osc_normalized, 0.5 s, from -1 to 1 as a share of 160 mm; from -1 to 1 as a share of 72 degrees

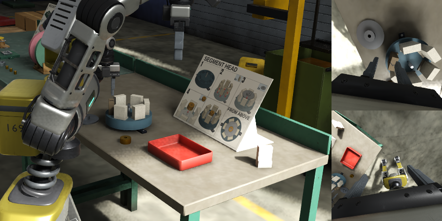R 341 17 485, 0 0 -100, 0 -100 0, 110. L 39 699 136, -1 0 -100, 98 21 -1, 46. Base. Camera 364 -1327 798, -4 94 -34, 100 5 4

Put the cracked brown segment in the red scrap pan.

[0.000, 0.000, 0.000, 0.000, 0.000, 0.000, -1.00, 0.126, -0.041, -0.248, 0.003, -0.001, -0.026, 0.16, 0.000, 0.000, 0.000]
